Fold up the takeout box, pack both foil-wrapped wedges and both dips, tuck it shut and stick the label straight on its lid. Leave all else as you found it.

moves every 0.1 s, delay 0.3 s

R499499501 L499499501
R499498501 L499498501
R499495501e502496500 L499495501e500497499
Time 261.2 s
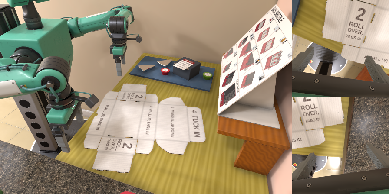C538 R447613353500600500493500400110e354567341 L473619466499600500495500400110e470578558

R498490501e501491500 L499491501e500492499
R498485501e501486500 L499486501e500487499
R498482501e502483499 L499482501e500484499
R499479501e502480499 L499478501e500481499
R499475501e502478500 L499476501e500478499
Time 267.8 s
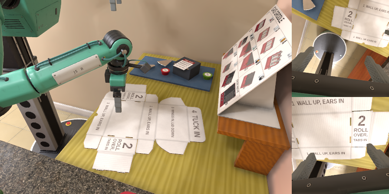C538 R480610394495600504502504400110e400574353 L473546466499600500495500400110e469505558

R507500521499498498500
R504499513
R501499506500499499500
R499499502
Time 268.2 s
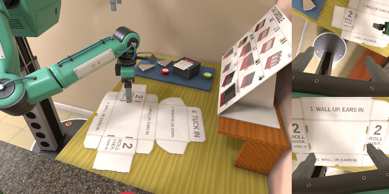C538 R486613409499600501508501400110e410579361 L473546466499600500495500400110e469505558

hold
hold
hold
hold
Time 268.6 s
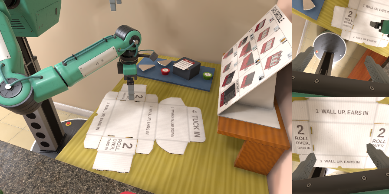C538 R487613412500600500510500400110e411580363 L473546466499600500495500400110e469505558

hold
R498498502
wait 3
B501495497
B504485491
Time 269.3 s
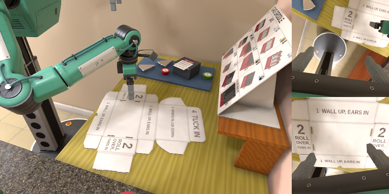C538 R487613412500600500510500400110e411580363 L473546466499600500495500400110e469505558

R499499499 B508471483
B511459475
B514448469
B515442465
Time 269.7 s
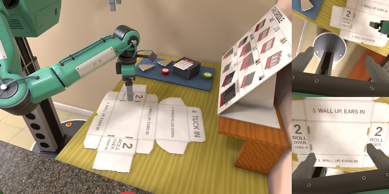C538 R486612408500600500508500400110e410580359 L473546462499600500493500400110e471505553

B515440464
B514445466
B513451470
R498497506499500500500 B510459475
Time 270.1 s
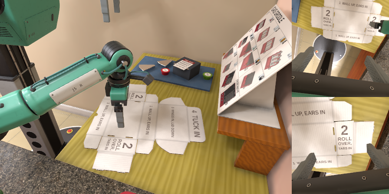C538 R481613371500600500499500400110e402580334 L474546426499600500484500401110e479505522

B507470482
B504484490
hold
hold
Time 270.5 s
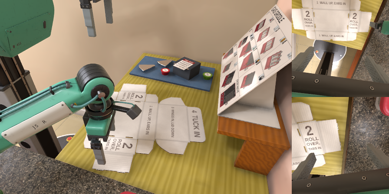C538 R473613340500600500490500400110e391580308 L470546396500600501475501403110e484505490

hold
hold
hold
R499500497
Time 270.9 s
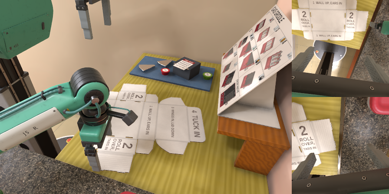C538 R472612338500600500489500401110e389580304 L470546394499600500474500403110e485505484

hold
hold
hold
hold
